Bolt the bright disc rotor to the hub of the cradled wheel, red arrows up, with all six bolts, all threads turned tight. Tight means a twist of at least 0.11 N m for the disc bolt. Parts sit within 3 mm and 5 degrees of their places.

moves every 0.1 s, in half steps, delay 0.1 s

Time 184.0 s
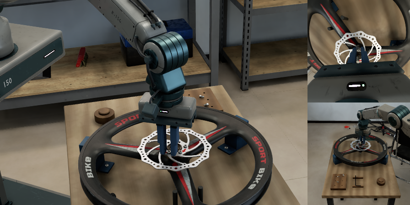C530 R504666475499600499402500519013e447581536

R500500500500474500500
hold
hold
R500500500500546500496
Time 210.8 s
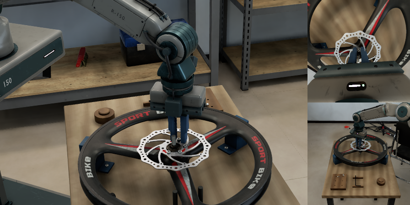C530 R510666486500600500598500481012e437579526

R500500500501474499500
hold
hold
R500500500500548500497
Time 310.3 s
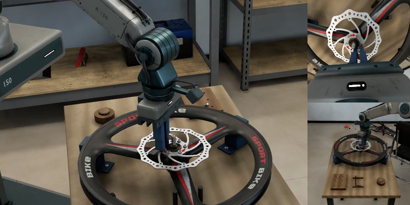C530 R500666481501600500453500412007e434573527

R501500499499460499500
R501500499500456500505
R501500499500430500500
R499502499499402499500
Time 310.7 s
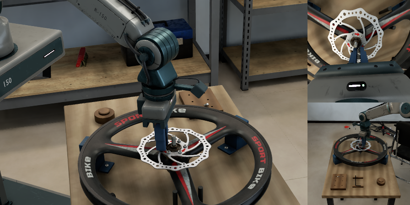C530 R500666480501600500480500402012e433573526

R499500501499388499500
R499500501497402500497
R500500500499478501500
R500500500501562501490
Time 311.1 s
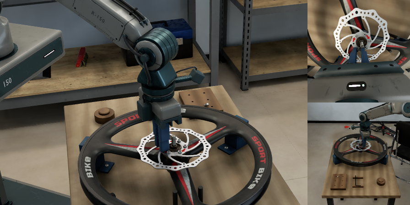C530 R500666480501600499550499413010e430574522

R501500501503604500500
R503500500500614500500
R501500499500614500500
R501500499500604500500
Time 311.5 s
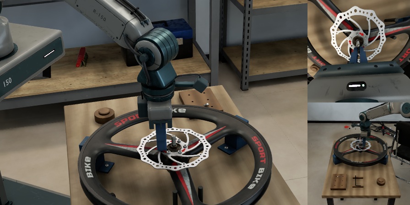C530 R500666480501600500493500400006e433573525

R501500499500552500500
R503500497499496499500
R503500497499468499500
R503500497499462499500
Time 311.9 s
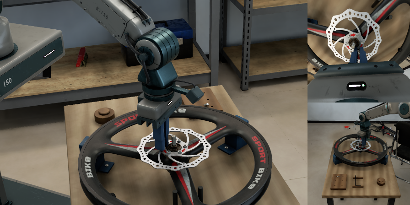C530 R500666481501600500454500411006e435572528

R501500499500460500500e488504487
R501500499500454500510
R501500499499430499506
R501500499499404499500
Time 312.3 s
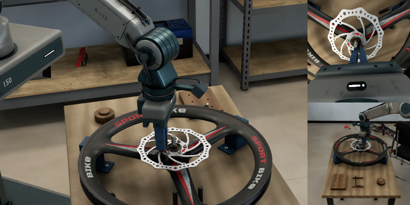C530 R500666480500600500481500402011e433573526

R499500499499390499500
R499500499500394500500
R500500500500432500500
R500500500500474500500
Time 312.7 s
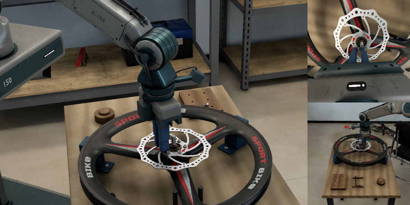C530 R500666480501600500551499414012e430575522

hold
hold
R501500501500546500497
R501500501500592500500
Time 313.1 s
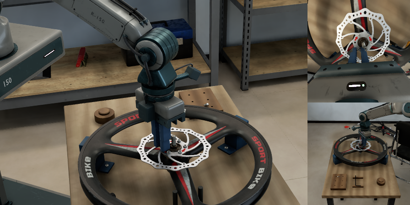C530 R500666480501600500561499421012e429575521

R501500501500612500491
R500500500501612501500
R500500500503614500500
R499500499500598500497
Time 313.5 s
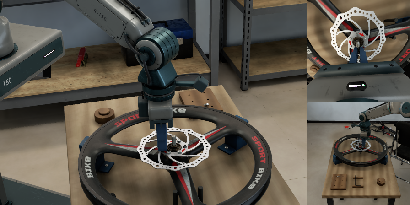C530 R500666480501600499493500400007e433573525

R499500499500522500500
R499500499500438500506
R499500499500396500500
R500500500499386499500e479510473
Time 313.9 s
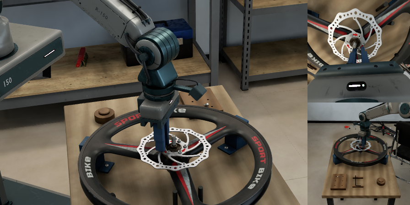C530 R500666480501600500474500404013e434573526

R501500501499386499500
R500498500499402499496
R501500501500478500500
R500500500500562500492
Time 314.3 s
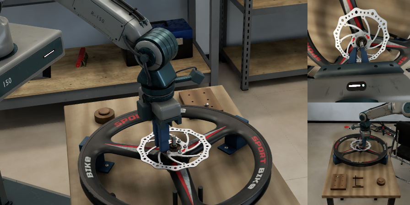C530 R500666480501600500550499413008e429574522

R501500501500604500500
R503500500501612501500
R501500499501614501500
R501500499500600500497
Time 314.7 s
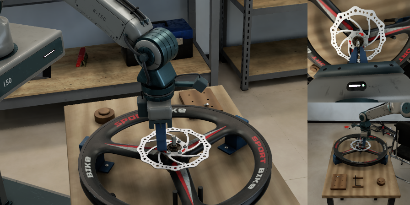C530 R500666480501600500493500400007e432573525

R501500499499522499500
R503500497499438499506
R503500497499394499500
R499500499500386500500
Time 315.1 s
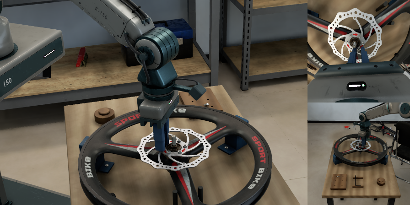C530 R500666480501600499474500404013e434573527

R497500500500386500500e477510475
R500500500499402499496
R500500500500478500500
R501500501500562500489
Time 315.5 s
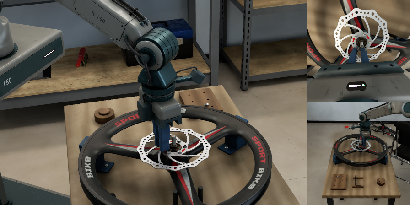C530 R500666480501600500550499413011e430574522

R501500501500606500500
R500500500500614500500
R501500499501614501500
R501500499501604501497
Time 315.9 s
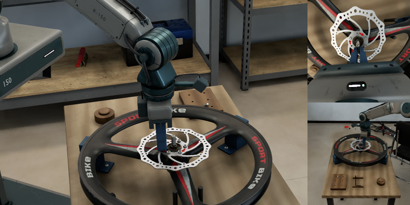C530 R500666480501600499493500400006e432573525

R501500499500552500500
R500500497499498499500
R500500497499468499500
R500500497500462500500
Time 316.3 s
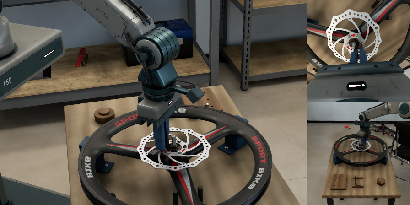C530 R500666481501600499454500411006e435572528

R500500497500460500500
R500500497500454500506
R500500500499430499500
R500500500499404499500e480508478
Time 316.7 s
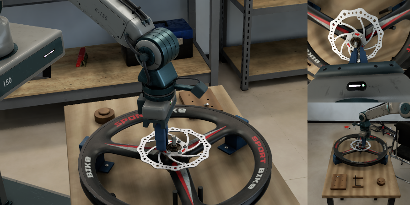C530 R500666480501600500481500402012e433573526

R500500500499390499500
R499500499500402500497
R500500500500478500500
R500500500500560500492
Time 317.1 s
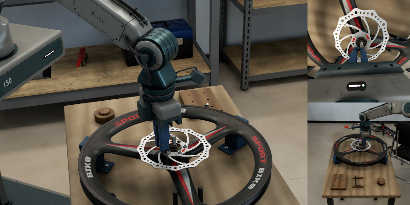C530 R500666480501600500550499413008e430575522

R501500501500604500500
R501500501501614501500
R500500500500496500500
hold
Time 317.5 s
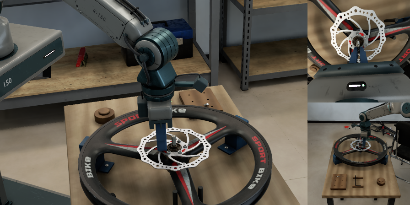C530 R500666480501600500493500400007e432573525

hold
hold
hold
R500500500500500500510
